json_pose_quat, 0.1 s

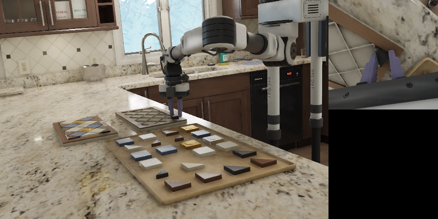R 539 -252 38, 1 0 -100, -63 77 -1, 23. Base. Camera 1201 925 348, -45 -87 -21, -88 48 -9
{"arm": {"position": [0.539, -0.252, 0.038], "rotation": [0.002, -0.336, 0.942, -0.003], "gripper": 0.023}, "base": [0.000, 0.000, 0.000]}

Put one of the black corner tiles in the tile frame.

{"arm": {"position": [0.539, -0.252, 0.031], "gripper": 0.017}}
